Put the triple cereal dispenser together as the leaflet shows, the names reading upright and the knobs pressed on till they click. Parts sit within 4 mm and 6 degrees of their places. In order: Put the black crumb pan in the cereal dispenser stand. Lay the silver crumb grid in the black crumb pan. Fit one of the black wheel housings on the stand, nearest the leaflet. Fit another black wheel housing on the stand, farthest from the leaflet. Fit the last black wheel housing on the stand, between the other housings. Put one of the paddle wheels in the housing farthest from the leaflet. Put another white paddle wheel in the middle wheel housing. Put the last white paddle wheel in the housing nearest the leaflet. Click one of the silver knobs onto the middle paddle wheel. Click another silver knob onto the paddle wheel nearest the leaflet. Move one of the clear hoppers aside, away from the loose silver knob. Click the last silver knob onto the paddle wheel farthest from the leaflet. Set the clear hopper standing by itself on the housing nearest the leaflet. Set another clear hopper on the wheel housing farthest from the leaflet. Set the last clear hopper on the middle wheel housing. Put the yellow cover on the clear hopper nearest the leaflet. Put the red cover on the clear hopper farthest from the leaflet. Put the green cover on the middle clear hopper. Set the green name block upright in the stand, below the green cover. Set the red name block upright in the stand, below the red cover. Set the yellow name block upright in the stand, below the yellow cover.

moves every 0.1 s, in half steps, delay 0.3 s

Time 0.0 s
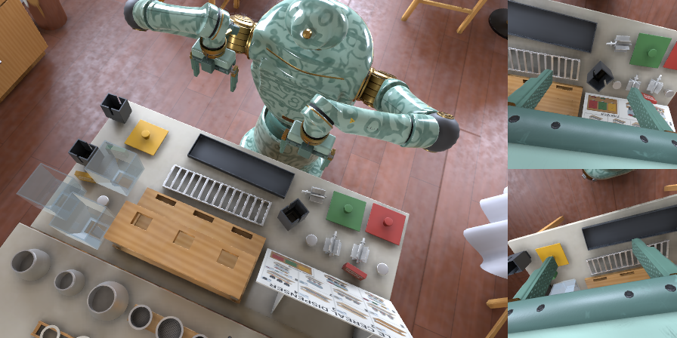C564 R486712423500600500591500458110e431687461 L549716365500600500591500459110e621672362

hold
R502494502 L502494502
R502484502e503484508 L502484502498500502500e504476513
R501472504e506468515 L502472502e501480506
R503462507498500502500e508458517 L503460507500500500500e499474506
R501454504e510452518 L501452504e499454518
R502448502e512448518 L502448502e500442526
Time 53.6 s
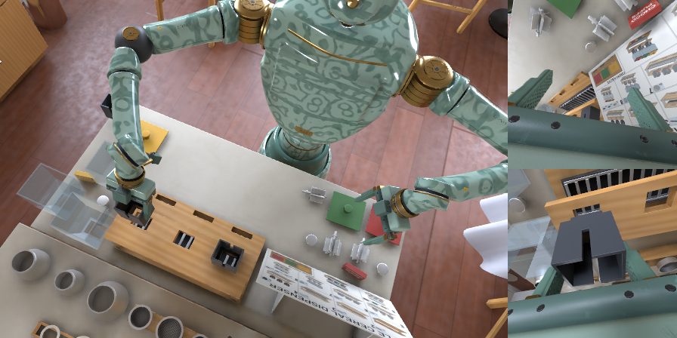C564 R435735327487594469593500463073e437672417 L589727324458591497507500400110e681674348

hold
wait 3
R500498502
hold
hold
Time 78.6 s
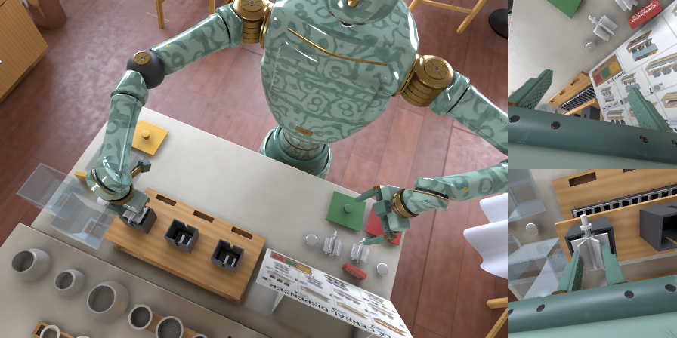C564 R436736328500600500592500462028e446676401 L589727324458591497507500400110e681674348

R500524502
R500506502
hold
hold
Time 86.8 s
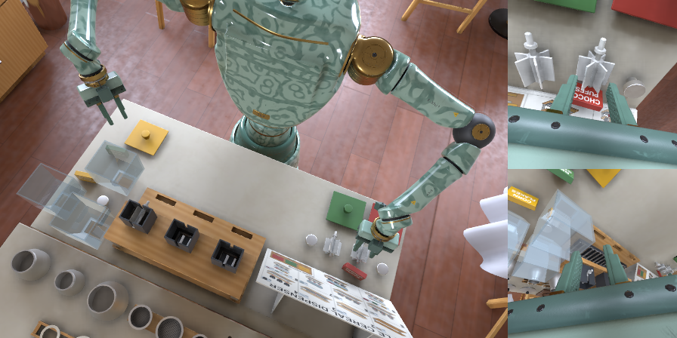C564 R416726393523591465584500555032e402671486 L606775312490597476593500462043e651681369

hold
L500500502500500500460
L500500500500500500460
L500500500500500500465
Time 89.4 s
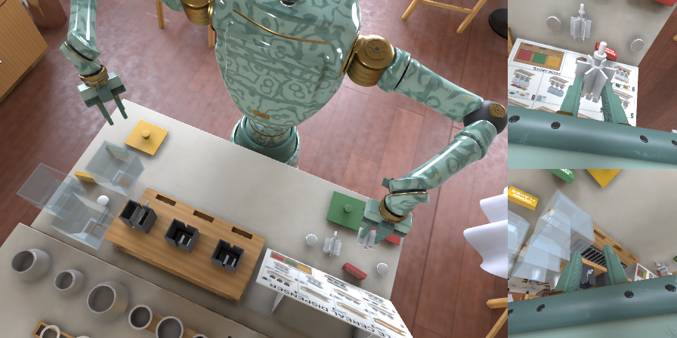C564 R416726393523591465584500555032e402671486 L591729313490596476593500463028e653673371

L394496505
L394494505
L394494505
L394494505
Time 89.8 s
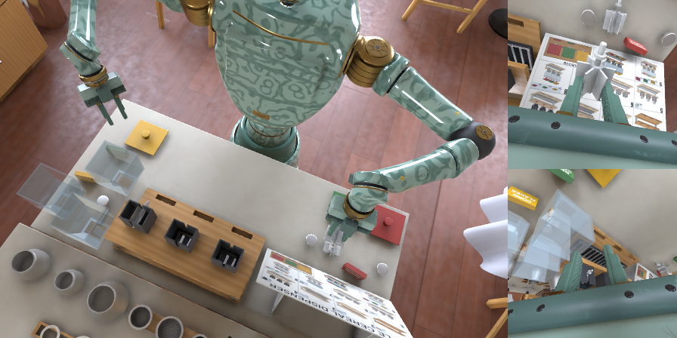C564 R416726393523591465584500555032e402671486 L568726313490597476593500463028e640673355

L394494503
L394494505
L396494505
L396494503
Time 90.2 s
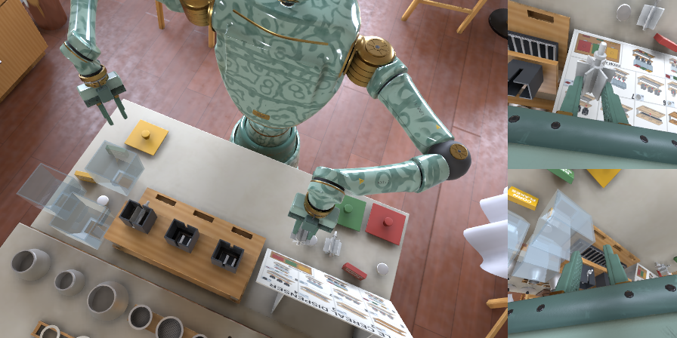C564 R416726393523591465584500555032e402671486 L545726314491597476593500463028e621672342

L396494503
L394494505
L394494505
L394492503
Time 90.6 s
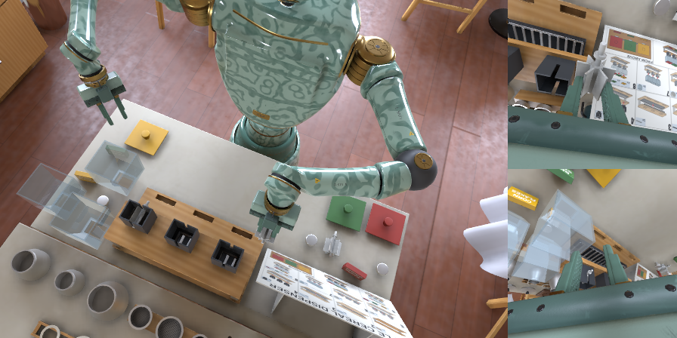C564 R416726393523591465584500555032e402671486 L522724314491597476593500463028e599671336

L394492503
L396496503
L396498503
L403500502
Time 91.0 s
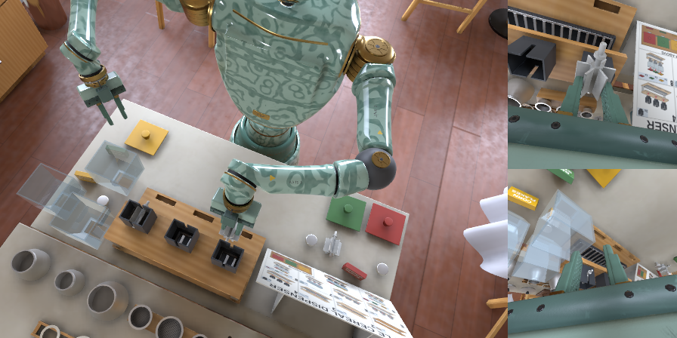C564 R416726393523591465584500555032e402671486 L498723315491597477593500463028e575670336

L413506503
L441518501498502502500
L472526500
L492518497
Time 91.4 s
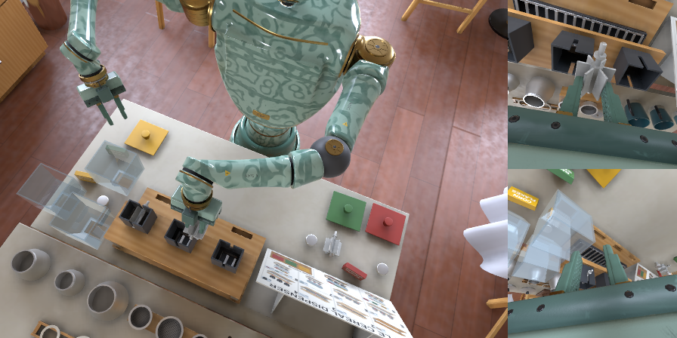C564 R416726393523591465584500555032e402671486 L476723316491597477593500463028e551671343

hold
hold
hold
L500508500
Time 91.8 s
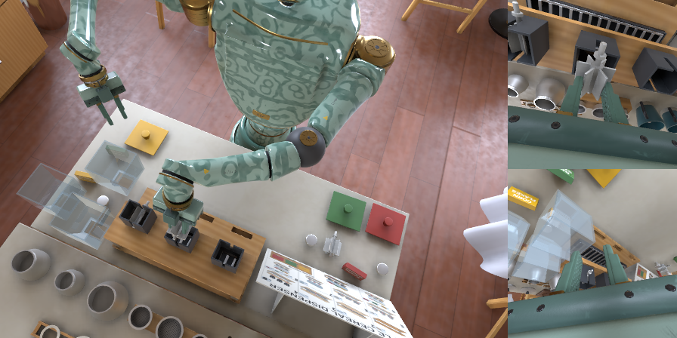C564 R416726393523591465584500555032e402671486 L467727316490597476593500462028e542674349

L500516498
L500518498
L500518500
L502528502
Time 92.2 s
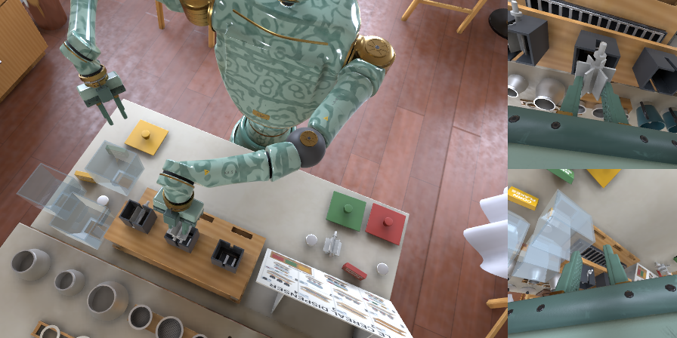C564 R416726393523591465584500555032e402671486 L467728316490597476593500462028e542675349

L502540500
L502546500
L500548502
L500546502
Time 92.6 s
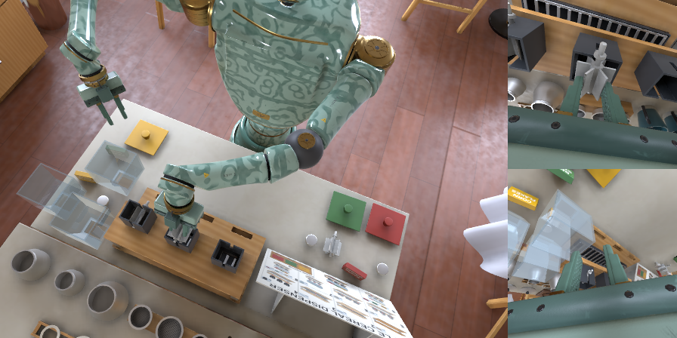C564 R416726393523591465584500555032e402671486 L467733315490597476593500462028e541677350

L502538502
L502520500
L502506500500502500500
hold
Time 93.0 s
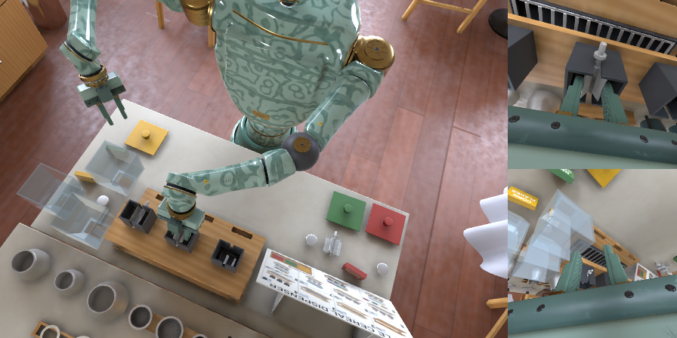C564 R416726393523591465584500555032e402671486 L467744315490597476593500462028e540683351

hold
L502504500500500500510
L502504500500500500504
hold
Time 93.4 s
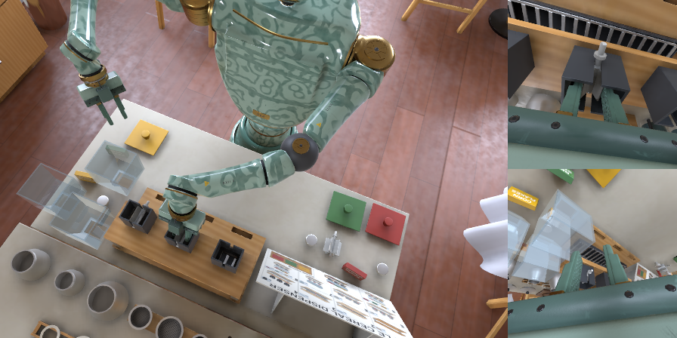C564 R416726393523591465584500555032e402671486 L467746315490597476592500462028e540685352

L500498500
hold
hold
hold
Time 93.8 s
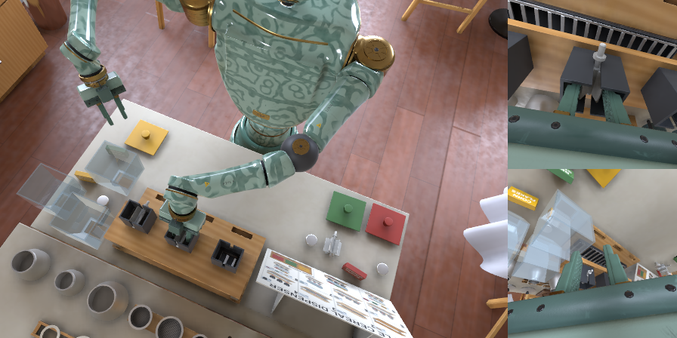C564 R416726393523591465584500555032e402671486 L467747315490597476592500462032e541685352

L503474507
L506446513
L508422515e519452481
L512412514500502500500
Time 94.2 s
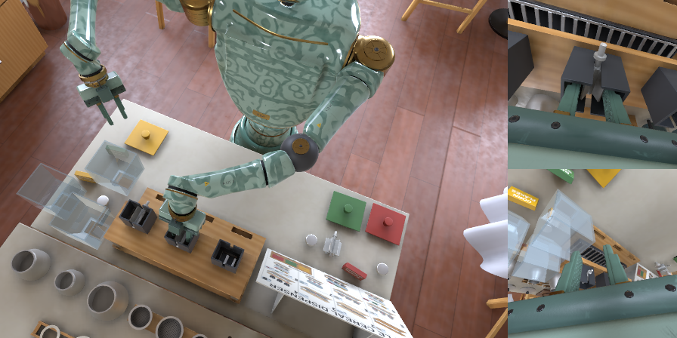C564 R416726393523591465584500555032e402671486 L467747315490597476592500461032e540685352

L531430511500506498500
L554460506503514494540
L575492501503522492540
L589518499503528490540
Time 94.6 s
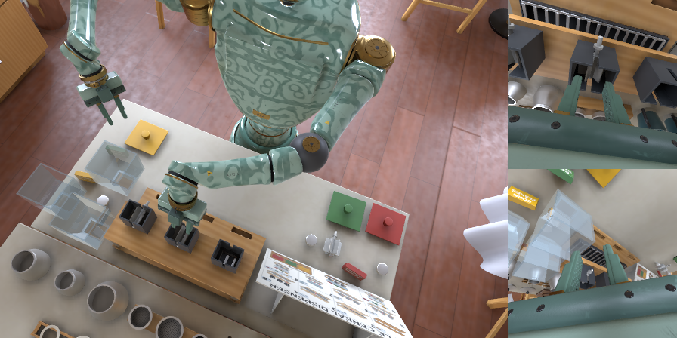C564 R416726393523591465584500555032e402671486 L468731318489596476592500461032e545676347

L595530502504532488532
L592532504506534489500
L590534503505536491500
L591536501505536491500
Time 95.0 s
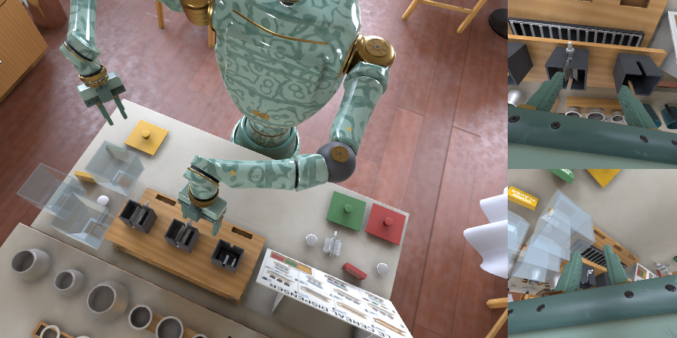C564 R416726393523591465584500555032e402671486 L483729319490597478585496447080e561674340

L591536501503534490500
L590536503503534490500
L590536503505534491500
L591534501505534491500
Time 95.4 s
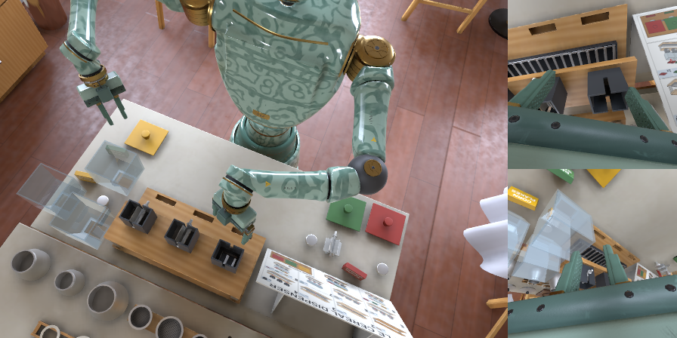C564 R416726393523591465584500555032e402671486 L503736319492598483568493427103e580679336

L591534501505536491500
L590534503505536493500
L589534503505534493500
L589534503505534493500
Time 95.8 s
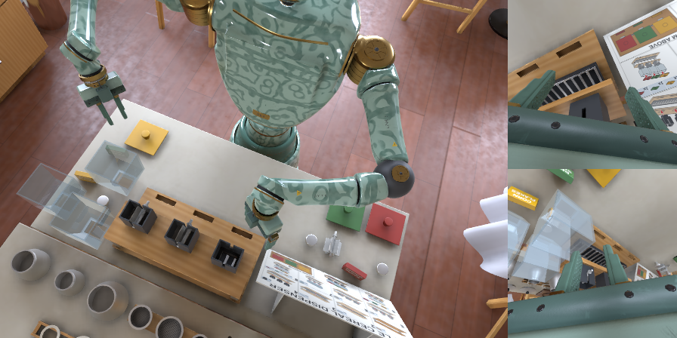C564 R416726393523591465584500555032e402671486 L522744320494599487546491412103e597684337

L589534501505534495500
L589534501505534495500
L589534503505534495500
L589534503505534495500
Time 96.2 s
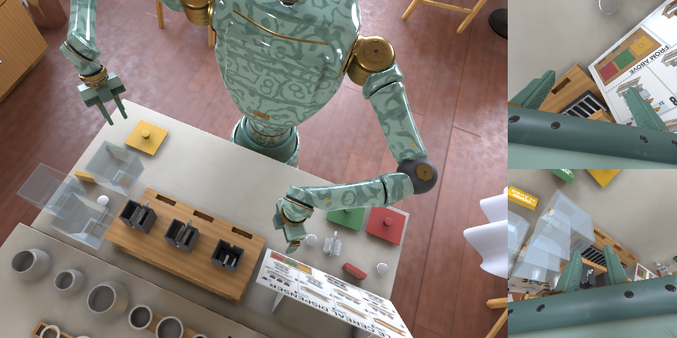C564 R416726393523591465584500555032e402671486 L542751320496600492520493402103e614688341

L589534501507534495500
L589536501507534495500
L590540503505528497500
L587544503502522498500
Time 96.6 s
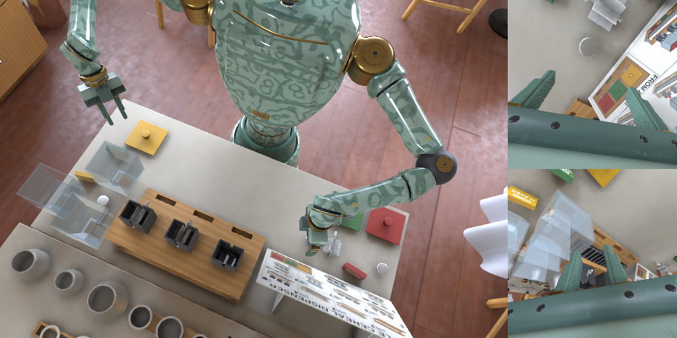C564 R416726393523591465584500555032e402671486 L561759321498600496494496400103e628689349

L561544501502514498500
L532538501
L512522502
hold
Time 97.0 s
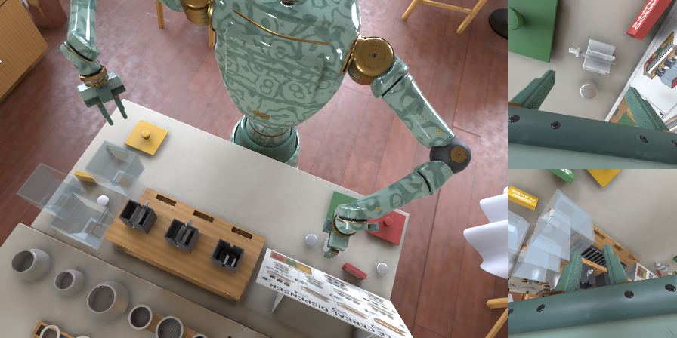C564 R416726393523591465584500555032e402671486 L580768321500600499472499404103e639689357

hold
hold
L500524500500500502500
L500550498
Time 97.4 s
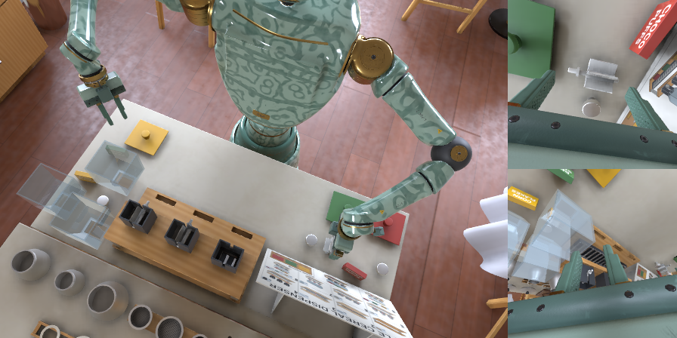C564 R416726393523591465584500555032e402671486 L584774321500600500470500405103e640690358

L500556500
L500548500498500502500
L502528500
hold
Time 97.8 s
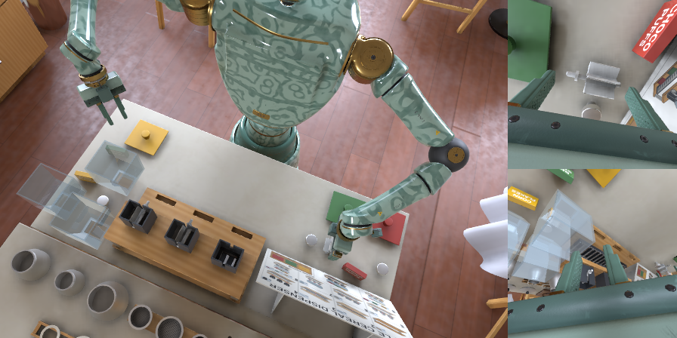C564 R416726393523591465584500555032e402671486 L585777321499600500470500405103e638693358

hold
L500498502500500500460
L500498502500500500460
L500500500500500500460
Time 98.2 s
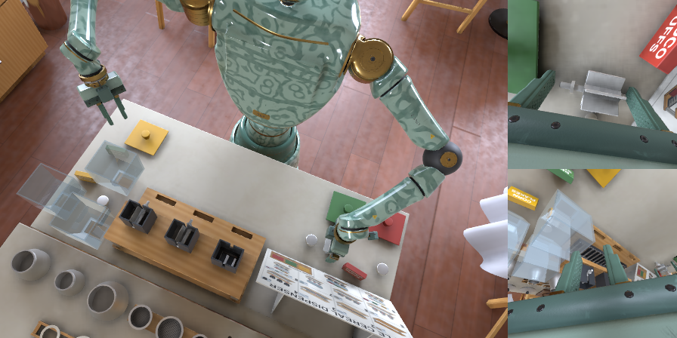C564 R416726393523591465584500555032e402671486 L585786320499600499470499405103e637696358

L500500500500500500490
L500500500500500500490
L500500500500500500490
hold
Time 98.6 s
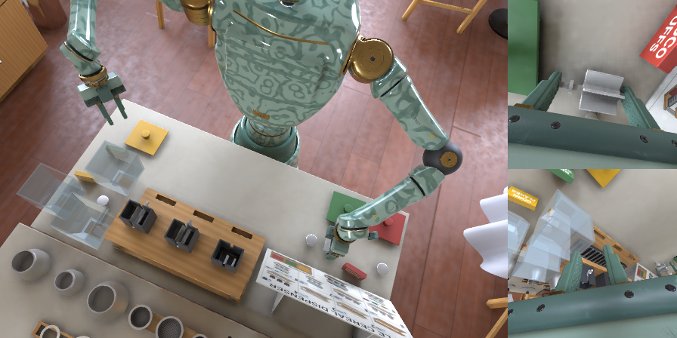C564 R416726393523591465584500555032e402671486 L584786320499600499470499405086e637696358

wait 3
L500470500
L500438500
L500412500
L500398500
L500390500502502500500
L498390500
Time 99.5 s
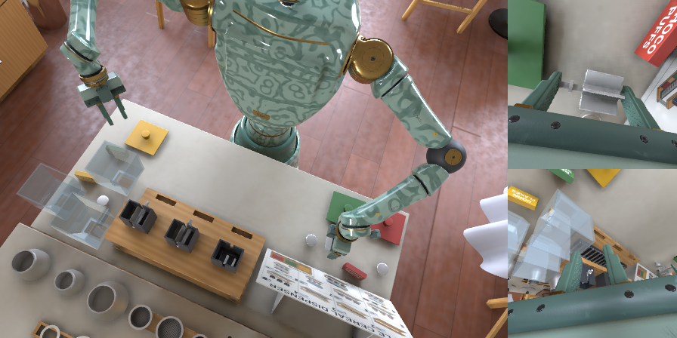C564 R416726393523591465584500555032e402671486 L584779320499600499470498405086e639693358

L488392496e505462497
L473396494500502498500e492466485
L445412490500504498500
L419432486
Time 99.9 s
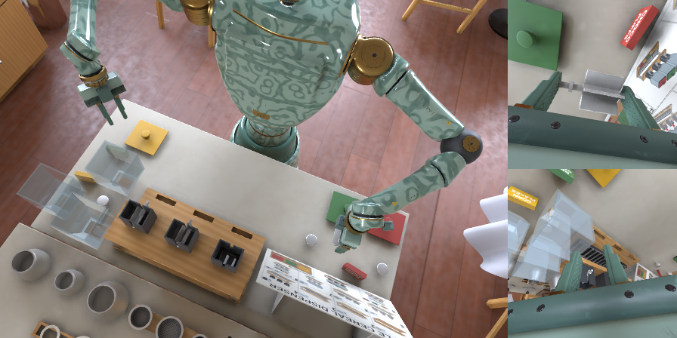C564 R416726393523591465584500555032e402671486 L584756321498600499469499405086e644684361

L404454482502502500500
L396470481
L391480482500502500500
L391488482498504500500
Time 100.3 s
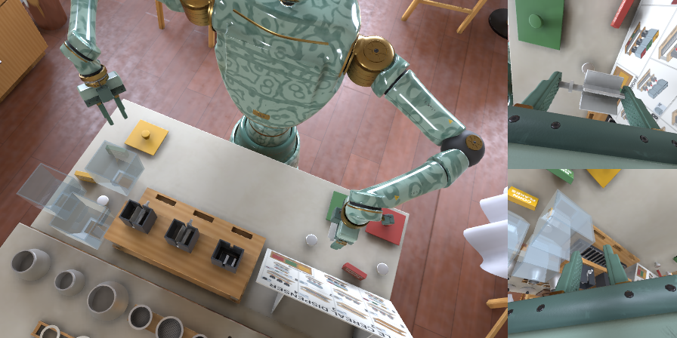C564 R416726393523591465584500555032e402671486 L574737319499600499467499406086e638679354

L391490482
L392492480498502502500
L392492480
L391492482500502502500
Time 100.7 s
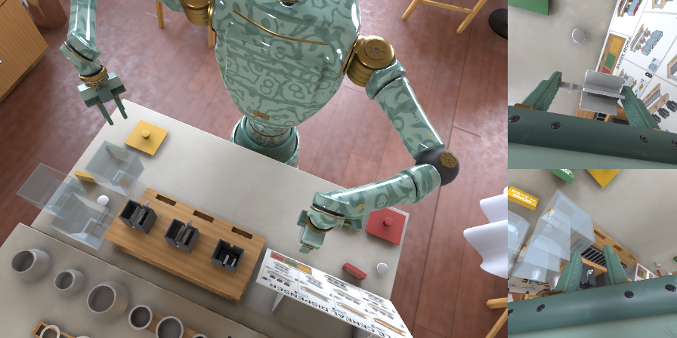C564 R416726393523591465584500555032e402671486 L550732314500600500465500406086e617679341

L393492482
L394494480498502500500
L400498481
L409506485498502502500
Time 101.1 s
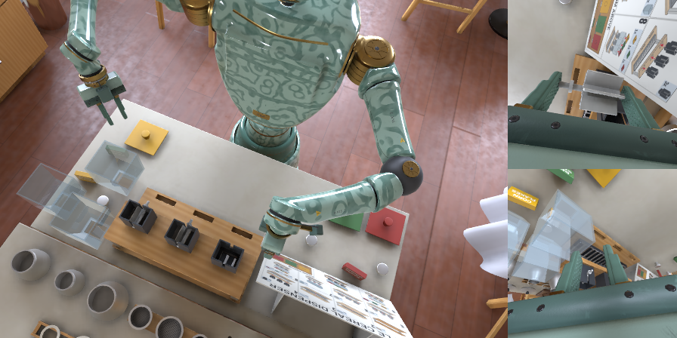C564 R416726393523591465584500555032e402671486 L527731310500600501464501407086e594678335

L439518489
L468526495
L490518497
hold
